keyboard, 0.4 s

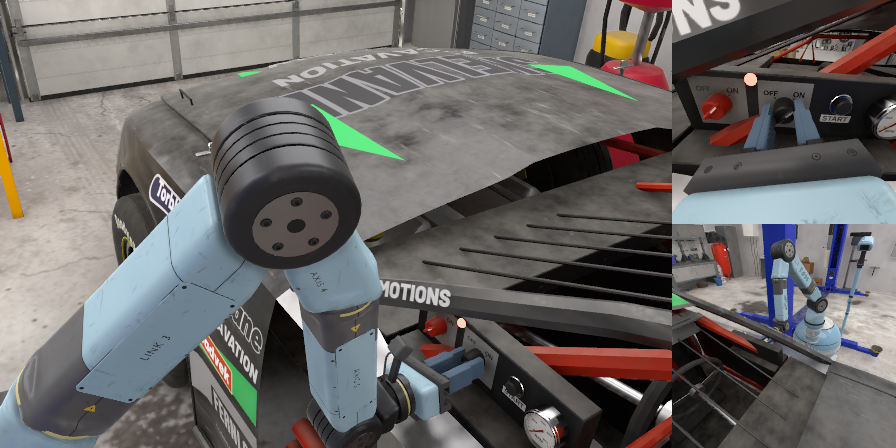R 218 671 699, 85 0 52, 50 -25 -83, 30. Camera 1626, 1 52 85, 100 -2 0

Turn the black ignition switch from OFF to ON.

> a7 f1 s4 z15
